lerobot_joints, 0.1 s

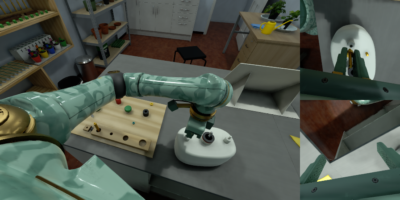R joints 87 78 -90 144 -132 104 -146, 305 -290 189, 0 0 -100, 0 100 0, 110. L joints 72 21 -72 109 118 -134 50, 415 56 172, 1 1 -100, 99 15 1, 14. Torso joints 313. Base. Head 35 47. Camera 141 45 598, 56 39 -74, 57 -82 0
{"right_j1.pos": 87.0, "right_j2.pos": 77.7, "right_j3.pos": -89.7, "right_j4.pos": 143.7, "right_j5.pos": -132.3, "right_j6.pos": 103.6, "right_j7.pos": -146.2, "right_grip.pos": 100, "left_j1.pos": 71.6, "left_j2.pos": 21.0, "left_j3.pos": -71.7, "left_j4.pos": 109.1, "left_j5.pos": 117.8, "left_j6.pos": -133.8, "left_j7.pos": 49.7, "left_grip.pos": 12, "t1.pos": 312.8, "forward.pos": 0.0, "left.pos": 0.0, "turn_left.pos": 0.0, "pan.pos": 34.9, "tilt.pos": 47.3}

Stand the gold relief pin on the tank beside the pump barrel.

{"right_j1.pos": 87.0, "right_j2.pos": 77.8, "right_j3.pos": -89.7, "right_j4.pos": 143.6, "right_j5.pos": -132.3, "right_j6.pos": 103.5, "right_j7.pos": -146.2, "right_grip.pos": 100, "left_j1.pos": 69.6, "left_j2.pos": 21.1, "left_j3.pos": -71.3, "left_j4.pos": 109.0, "left_j5.pos": 115.2, "left_j6.pos": -133.0, "left_j7.pos": 48.3, "left_grip.pos": 0, "t1.pos": 312.8, "forward.pos": 0.0, "left.pos": 0.0, "turn_left.pos": 0.0, "pan.pos": 35.0, "tilt.pos": 47.3}
